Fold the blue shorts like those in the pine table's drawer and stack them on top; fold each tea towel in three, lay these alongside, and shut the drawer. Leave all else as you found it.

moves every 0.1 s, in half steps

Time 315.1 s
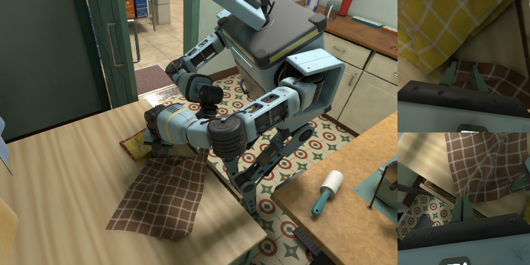C542 R506682427488585448402500522002e478651522 L465698432500600505599501487034e520618381

L500504498
L500506500
L500508500
L500506500
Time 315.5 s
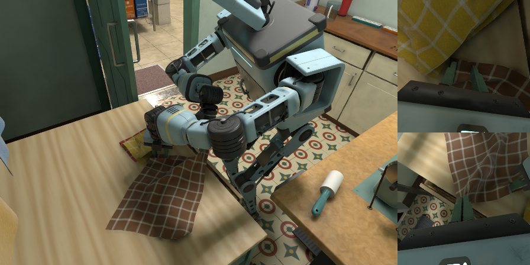C542 R506682427488585448403500522002e478651522 L465699432500600505599500487034e520618381

L500506500
L500506500
L500508500
hold
L500508500500500500497
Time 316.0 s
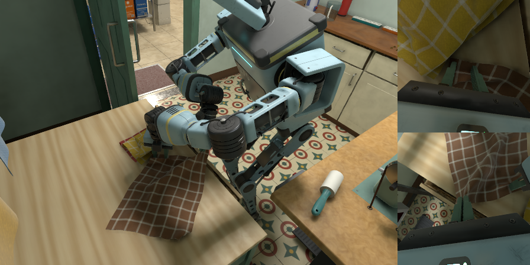C542 R506682427488585448402500522002e478651522 L465700432500600505599500487034e520619382

L500506500500500500496
hold
L500506500500500500503
hold
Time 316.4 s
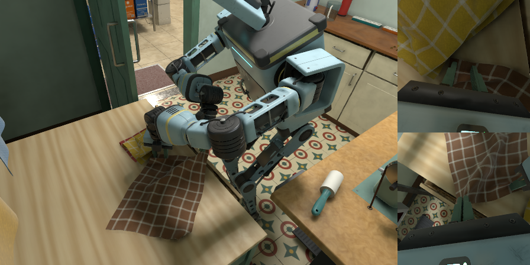C542 R506682427488585448403500522002e478651523 L465700432500600505599500488034e520619382

L502508500500500500496
hold
L502506500500502500496
L504506500
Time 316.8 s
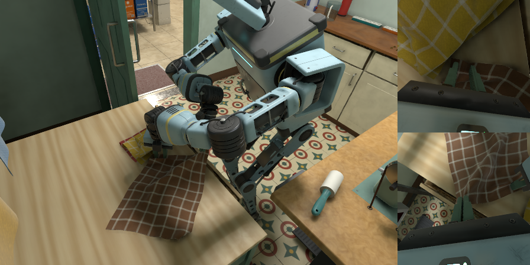C542 R506682427488585448403500522002e478651522 L465700432501600505599500487026e520619382

L504508500500500500496
L504508498
L504506498502500500496
hold
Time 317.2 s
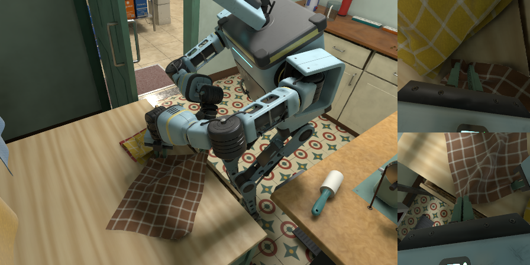C542 R506682427488585448403500522002e478651523 L466700432500600505599500487019e520619381

L504508498500500500497
hold
L504508498500500500496
L506508499
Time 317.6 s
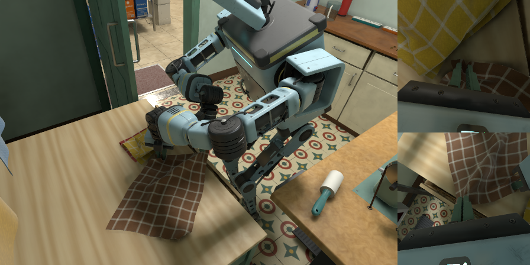C542 R506682427488585448403500522002e478651523 L466700432500600505599501487012e520619381

L506506499500500500494
L506508499500500498494
hold
hold
